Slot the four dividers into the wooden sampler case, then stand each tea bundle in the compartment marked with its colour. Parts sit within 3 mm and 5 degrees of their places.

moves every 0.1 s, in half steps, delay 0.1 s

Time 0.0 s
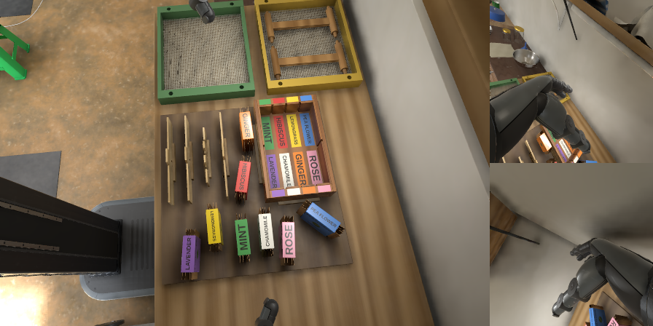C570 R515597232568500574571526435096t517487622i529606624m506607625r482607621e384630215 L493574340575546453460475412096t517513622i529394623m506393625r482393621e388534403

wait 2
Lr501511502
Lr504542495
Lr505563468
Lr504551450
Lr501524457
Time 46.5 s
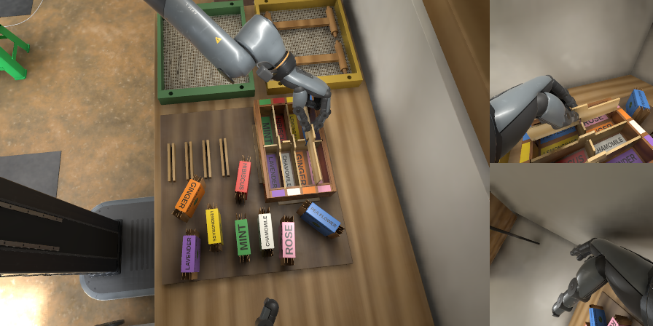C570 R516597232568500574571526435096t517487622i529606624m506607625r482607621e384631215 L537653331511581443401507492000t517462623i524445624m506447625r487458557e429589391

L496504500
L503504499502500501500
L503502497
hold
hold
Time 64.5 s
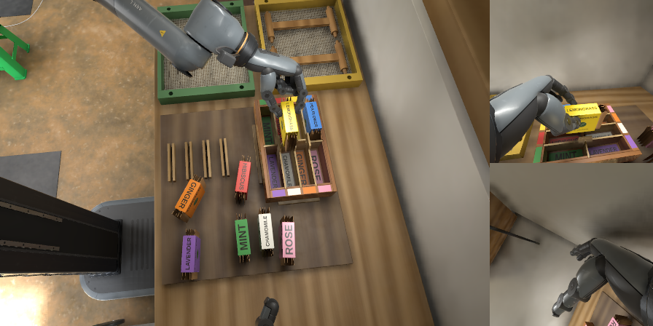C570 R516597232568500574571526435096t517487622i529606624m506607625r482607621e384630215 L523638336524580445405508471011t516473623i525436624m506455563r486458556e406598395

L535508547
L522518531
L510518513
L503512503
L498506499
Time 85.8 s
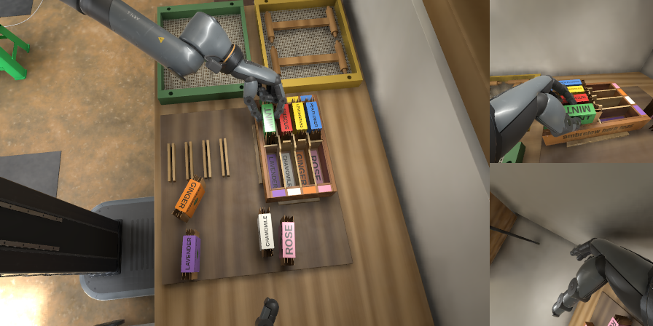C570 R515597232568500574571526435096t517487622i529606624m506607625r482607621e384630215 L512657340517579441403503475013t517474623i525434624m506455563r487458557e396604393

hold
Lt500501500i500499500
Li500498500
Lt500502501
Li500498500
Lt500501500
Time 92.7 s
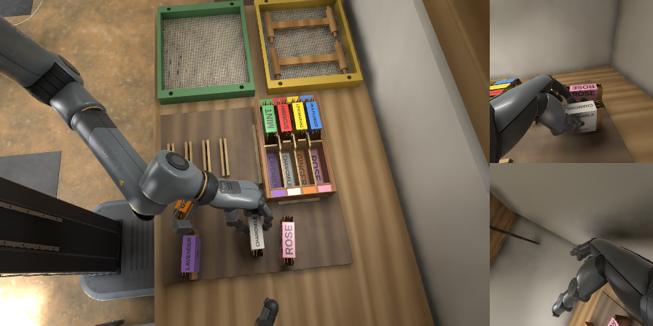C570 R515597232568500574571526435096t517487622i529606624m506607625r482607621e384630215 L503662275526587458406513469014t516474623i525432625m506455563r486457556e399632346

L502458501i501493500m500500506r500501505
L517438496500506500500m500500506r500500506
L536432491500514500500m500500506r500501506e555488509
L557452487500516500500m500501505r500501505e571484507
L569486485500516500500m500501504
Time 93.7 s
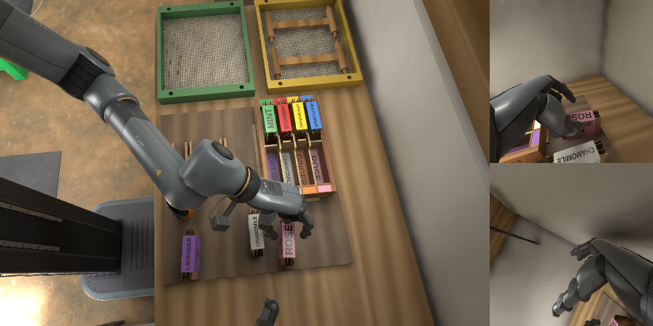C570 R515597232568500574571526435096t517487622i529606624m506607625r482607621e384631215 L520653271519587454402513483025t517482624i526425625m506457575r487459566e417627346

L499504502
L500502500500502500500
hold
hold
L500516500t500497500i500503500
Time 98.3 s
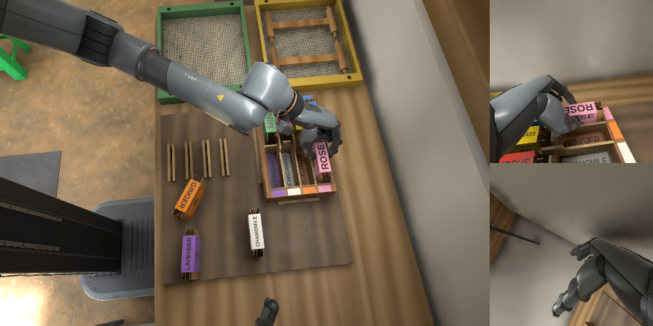C570 R516597232568500574571526435096t517487622i529606624m506607625r482607621e384630215 L541659316516588455405501469011t516473623i525436624m506455564r486458557e425619361

hold
hold
L500502500t501495499i499504499
L500504500499500502500t499500500i500501500
Lt499501500i500499500
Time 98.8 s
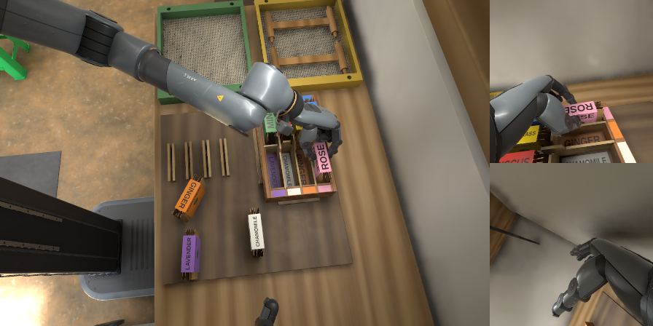C570 R515597232568500574571526435096t517487622i529606624m506607625r482607621e384630215 L541659316516588455405502469011t517473623i525436624m506455564r486458557e425619361

Lt500502500i500498500
Lt500502500i500498500
L500498500t500503500i500497500
L500482500t501507500i501492500m500501504r500501504
L494462500498502499500t501506500m500500506r500501505
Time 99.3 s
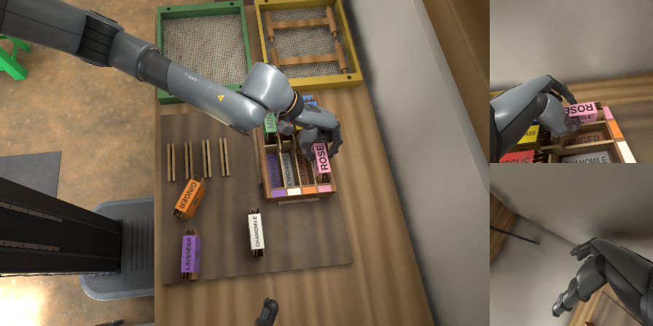C570 R515597232568500574571526435096t517487622i529606624m506607625r482607621e384630215 L541660316515588455405501469016t516476623i525433625m506455564r486458556e425619361

L461458491499508497500i501494500m500500506r500501506
L426466481499514497500m500500506r500501506e448508537
L403482473497520497500m500501505r500501505e433508544
L392494469496526494500m500501504e424506545
L388502467496528494500
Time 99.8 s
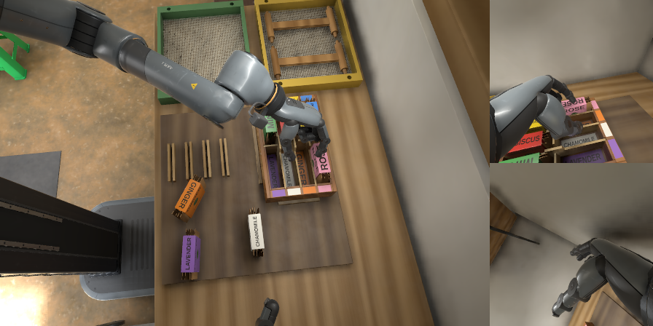C570 R515597232568500574571526435096t517487622i529606624m506607625r482607621e384630215 L528651312513587452402503478025t517482623i526425625m506456573r487460565e415620368

L390502468495528496500
L390502468495530496500
L390500468495530496500
L392500469495528496500
L394502468495528496500
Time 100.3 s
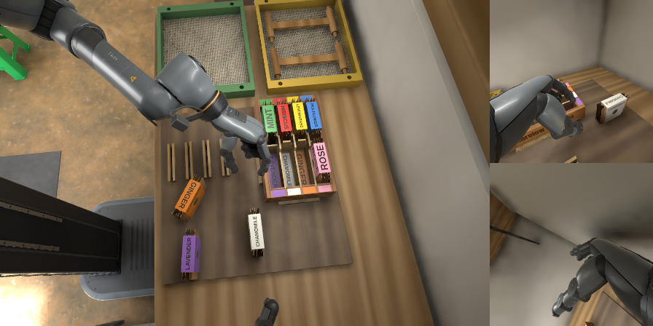C570 R516597232568500574571526435096t517487622i529606624m506607625r482607621e384630215 L497651303504585447400508504025t517482623i526425625m506456575r487460566e394618379

L406502471495526496500
L419502476495520496500
L432502481496514498500
L448504485498508499500
L468510489500504500500
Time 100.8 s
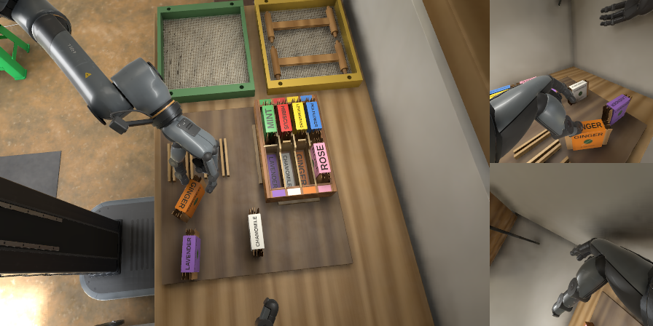C570 R515597232568500574571526435096t517487622i529606624m506607625r482607621e384631215 L472651296497583444404512524025t517482623i526425625m506456575r487460566e380612385

L483514493
L494510498
hold
hold
hold
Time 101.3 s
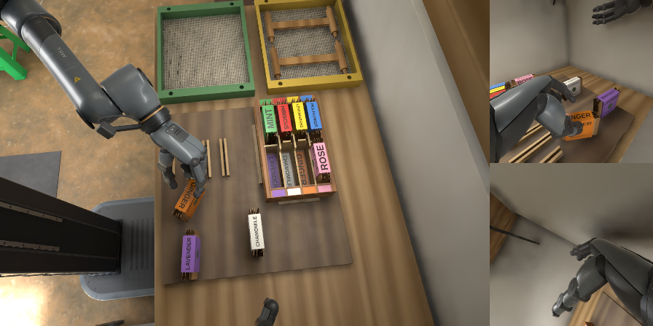C570 R515597232568500574571526435096t517487622i529606624m506607625r482607621e384631215 L468653295496583444404512526025t517482623i526425625m506456575r487460566e376612385

L501518503t500497500i500502500
L504532502t500492500i499507500
L504532502t500488500i499511500
L502528501t500499500i500501500
Lt501496499i500504499m500500499r500500499
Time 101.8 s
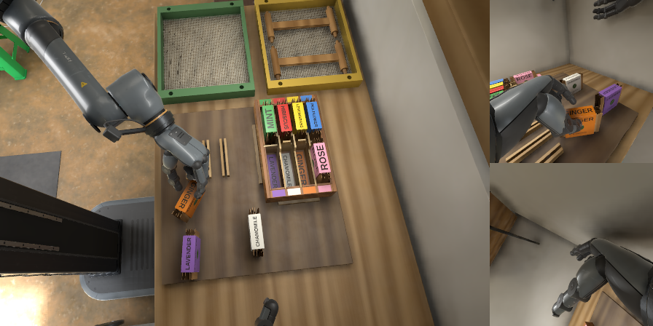C570 R515597232568500574571526435096t517487622i529606624m506607625r482607621e384631215 L468659295496583444404512526015t517476623i525431625m506456575r487460566e377613384

L498504499503500499500t500501500i500501500m500500501r500500501
Lt500496499i499506499m500500499r500500499
Lt500493499i499508498m500500497r500500497
Lt501491498i499509497
L502498501t501491498i499508498m500500497r500500497
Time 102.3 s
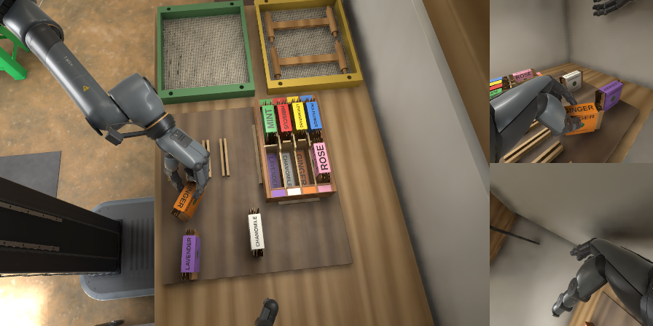C570 R515597232568500574571526435096t517487622i529606624m506607625r482607621e384631215 L468661295496583445404513526011t517474623i525435624m506456573r487460565e376614383

L504480502m500500497r500500497
L507458503m500500497
L525438508499496502500i499508498m500500497r500500497
L548428515499490502500t502491498m500500497e540494514
L573438521499482502500m500500497r500499497
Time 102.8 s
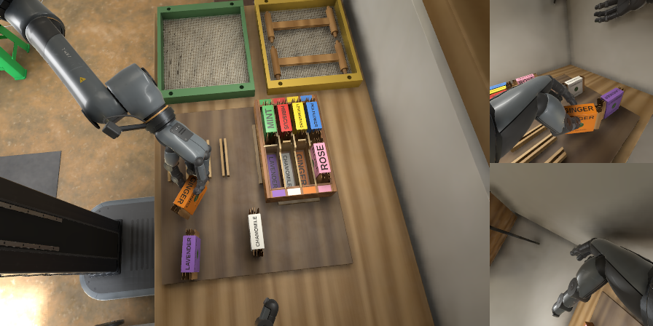C570 R515597232568500574571526435096t517487622i529606624m506607625r482607621e384631215 L471652296496583444404512524010t516473623i525436624m506456568r487460560e379613385

L593456527499474502500
L602474531499470502500m500500497r500499498
L606486532501470503500
L608496533501468503500
L608500533499468502500m500499499r500499499
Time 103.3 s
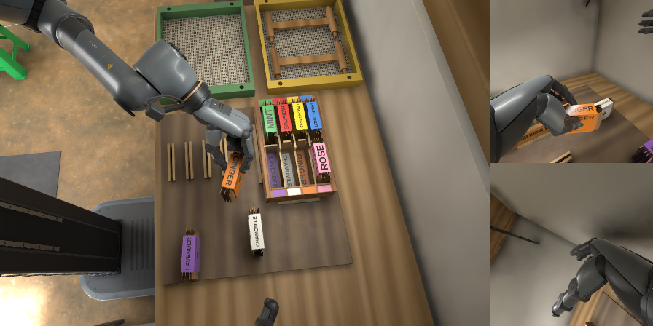C570 R515597232568500574571526435096t517487622i529606624m506607625r482607621e384631215 L496641303507583445400510501010t516473623i525436624m506456564r487458557e393618380

L602500531499470502500
L595500528501472503500e562506465
L581502524501478503500
L567500521500484500500
L553500517500490500500
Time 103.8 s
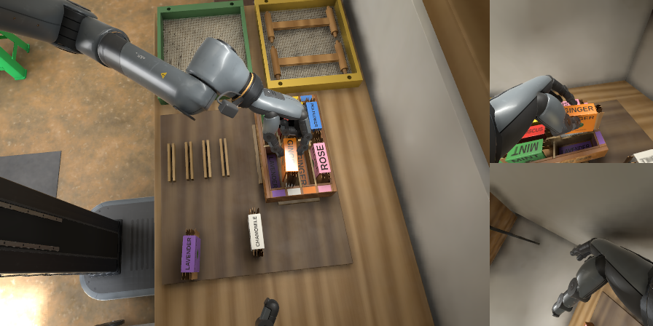C570 R516597232568500574571526434096t517487622i529606623m506607625r482607621e384630215 L523641312519583448403507476011t516473623i525436624m506455563r486457556e410621370

L540502512
L523506507501498498500
L506508502
L498506499
hold
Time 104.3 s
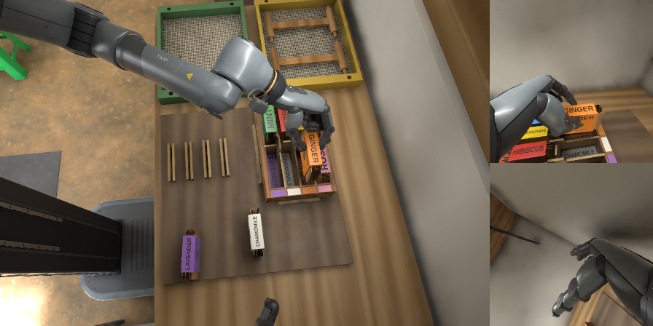C570 R516597232568500574571526435096t517487622i529606623m506607625r482607621e384630215 L533642314521583449405507471011t516473623i525436624m506455563r486457556e416620367

Lt503491499
hold
hold
L501502503498496504500
L501506503500494506500
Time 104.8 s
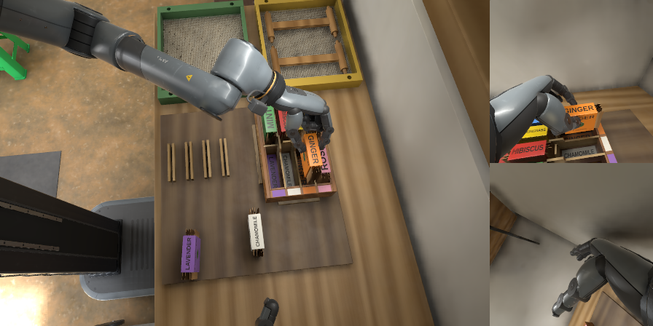C570 R516597232568500574571526435096t517487622i529606624m506607625r482607621e384630215 L533643314522583449405507471011t517473624i525436624m506455563r486457556e416620367

L501510503
L501516503499500502500
L498522504
L498528504
L496538500502500496500
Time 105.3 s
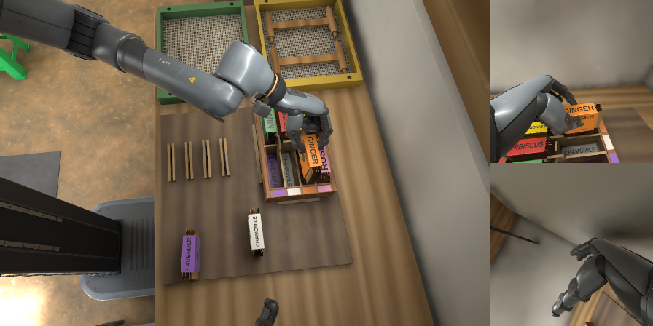C570 R516597232568500574571526435096t517487622i529606624m506607625r482607621e384630215 L533646315520584449405504469011t517473624i525436624m506455563r486457556e416621366

L494546498501500492500
L494540498
L496526498
L500514500501500498500
hold
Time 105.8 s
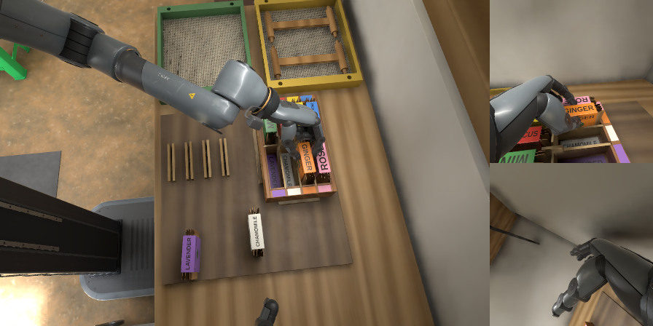C570 R515597232568500574571526435096t517487622i529606624m506607625r482607621e384630215 L532656315523583449405507469011t517473624i525436624m506455563r486457556e413623363

hold
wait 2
L499502502499502502500t502493498i500506498
Lt501498500i500502500
Lt500501500i500499500
Lt500501500i500499500
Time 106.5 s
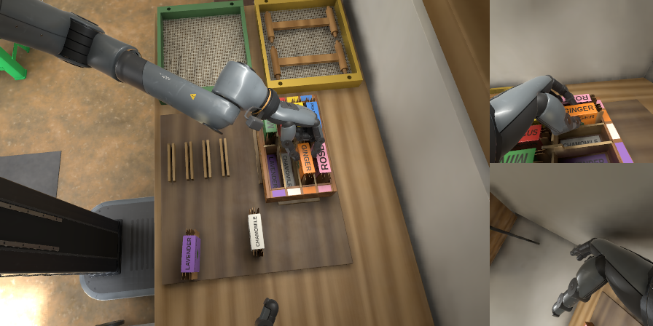C570 R515597232568500574571526435096t517487622i529606624m506607625r482607621e384630215 L532657315522583449405507470011t517473624i525435624m506455563r486457556e413623364

L498498499t500502500i500498500
L498492499
L498480499
L500470500500502500500t500501500m500501503r500501503e507492516
L500478500i500499500m500500506r500501505e507492514
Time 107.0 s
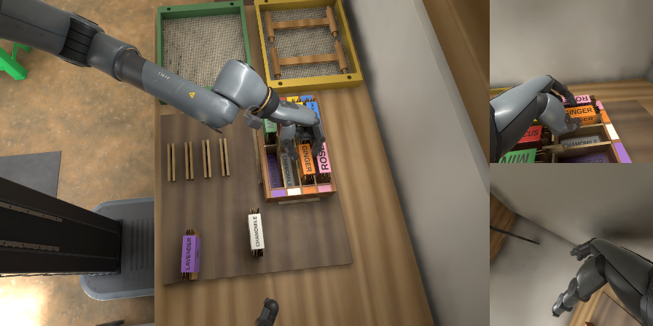C570 R515597232568500574571526435096t517487622i529606624m506607625r482607621e384630215 L531655315522583449405507470015t517475624i525433625m506455563r486457556e413623364

Lm500499507r500500506
Lm500500506r500501506
Lm500500505r500501505
L497500497t500503500i500497500m500501504r500501504
L485500483t500507500i501493500
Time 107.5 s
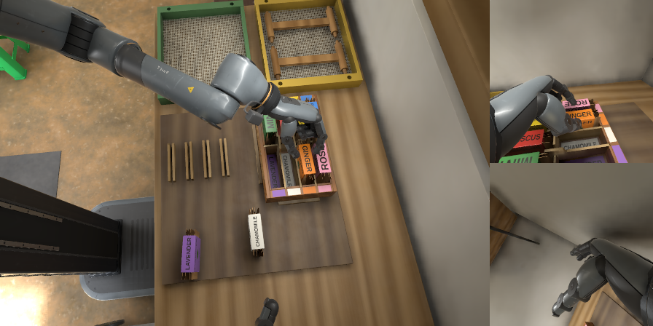C570 R515597232568500574571526435096t517487622i529606624m506607625r482607621e384630215 L531652315522583449405507470015t517476624i525432625m506456572r487459564e413622366

L472500463t500506500m500500502
L456500439501500498500m500500501
L442500420502500496500
L434498408502502494500e459524457
L434500408e462522456
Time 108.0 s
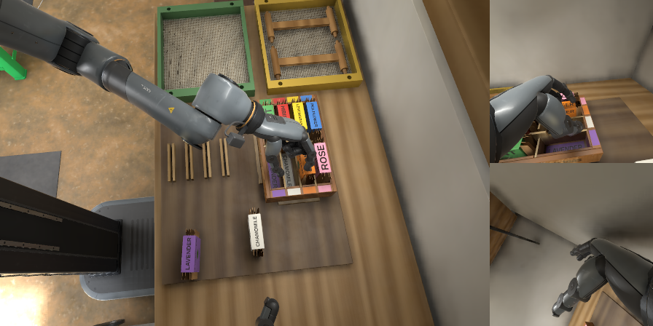C570 R516597232568500574571526435096t517487622i529606624m506607625r482607621e384630215 L522652303523583449405509471025t517482624i526425625m506456575r487459566e407627359

L441502418502502496500e465518458
L448502427e468514461
L456502439501500498500e475510466
L466504452501500498500
L475506466
